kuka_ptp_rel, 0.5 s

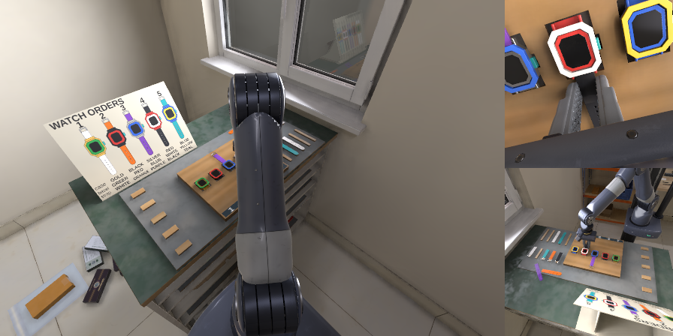R joints 39 49 71 0 60 -41, 476 -330 904, 0 0 -100, 4 -100 0, 19. Torso joints 503. Base. Head -43 46. Camera -1 97 1530, 50 -48 -72, -69 -73 0

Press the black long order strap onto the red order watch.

PTP_REL {A1 -0.02, A2 0.23, A3 0.18, A4 0.00, A5 -0.42, A6 0.02}
GRIP(10.8)
